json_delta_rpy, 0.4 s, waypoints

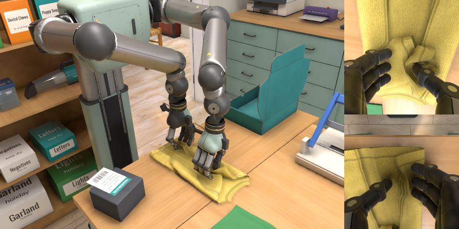R 436 7 32, 1 -2 -100, -8 100 -2, 29, tips 0 -24 145, 23 23 147, 0 23 147, -23 22 147. L 615 -21 37, -1 -11 -99, -6 99 -11, 31, tips 0 25 145, 23 -23 147, 0 -24 146, -23 -24 147. Base. Camera 1128 -559 706, -67 52 -52, 65 76 -7

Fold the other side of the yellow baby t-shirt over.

{"right": {"position": {"x": -2.9, "y": -27.6, "z": -0.3}, "rotation": {"roll": -0.8, "pitch": 0.3, "yaw": 0.0}, "thumb": {"thumb_x": 0.0, "thumb_y": -0.2, "thumb_z": 0.0}, "index": {"index_x": 0.0, "index_y": -0.7, "index_z": -0.1}, "middle": {"middle_x": 0.0, "middle_y": 1.0, "middle_z": 0.0}, "ring": {"ring_x": 0.0, "ring_y": 0.5, "ring_z": 0.0}}, "left": {"position": {"x": 0.0, "y": -42.4, "z": -1.1}, "rotation": {"roll": -0.3, "pitch": 0.0, "yaw": 0.0}, "grip": 0.26, "thumb": {"thumb_x": 0.0, "thumb_y": 0.1, "thumb_z": -0.1}, "index": {"index_x": 0.0, "index_y": -0.1, "index_z": -0.1}, "middle": {"middle_x": 0.0, "middle_y": -0.1, "middle_z": -0.1}, "ring": {"ring_x": 0.0, "ring_y": 0.3, "ring_z": -0.1}}}
